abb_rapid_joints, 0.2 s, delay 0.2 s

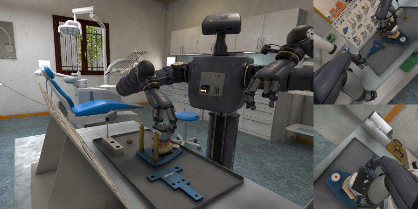R joints 72 29 -64 101 83 -72 -8, 503 -1 117, 0 1 -100, 26 97 1, 69, tips 15 4 125, 24 89 126, 6 89 125, -10 39 62, -21 39 57. L joints 91 86 -62 133 98 -76 20, 390 279 227, 0 0 -100, -87 50 0, 68, tips 15 -5 125, 24 -88 125, 6 -88 126, -10 -40 66, -22 -39 59. Torso joints 654. Camera 1031 389 330, -76 -61 -20, -63 77 3
T_ROB_R: MoveAbsJ [72.1,28.9,-63.8,101.3,82.7,-72.5,-8.1], vmax, fine, tool0;
T_ROB_R: g_MoveTo 69.4;
T_ROB_R: Set_thumb [15.3,4.3,124.5];
T_ROB_R: Set_index [23.8,88.6,125.5];
T_ROB_R: Set_middle [6.3,88.7,125.2];
T_ROB_R: Set_ring [-9.6,39.5,62.1];
T_ROB_R: Set_little [-21.4,39.1,57.3];
T_ROB_L: MoveAbsJ [91.1,86.1,-61.9,132.7,98.1,-76.3,19.7], vmax, fine, tool0;
T_ROB_L: g_MoveTo 67.8;
T_ROB_L: Set_thumb [14.8,-5.0,124.5];
T_ROB_L: Set_index [24.0,-87.7,125.4];
T_ROB_L: Set_middle [6.1,-87.9,125.6];
T_ROB_L: Set_ring [-9.7,-40.0,65.8];
T_ROB_L: Set_little [-21.6,-39.3,59.3];
Set_torso [654.5];

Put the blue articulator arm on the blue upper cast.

T_ROB_R: MoveAbsJ [74.0,28.2,-63.5,101.2,82.8,-74.1,-6.4], vmax, fine, tool0;
T_ROB_R: g_MoveTo 70.0;
T_ROB_R: Set_index [23.7,88.8,125.5];
T_ROB_R: Set_middle [6.3,88.9,125.2];
T_ROB_R: Set_ring [-9.6,39.8,66.0];
T_ROB_R: Set_little [-21.4,38.7,59.3];
T_ROB_L: g_MoveTo 68.3;
T_ROB_L: Set_thumb [14.9,-4.9,124.5];
T_ROB_L: Set_index [24.0,-87.9,125.4];
T_ROB_L: Set_middle [6.1,-88.8,125.6];
T_ROB_L: Set_ring [-9.7,-40.0,65.7];
T_ROB_L: Set_little [-21.4,-39.3,58.7];
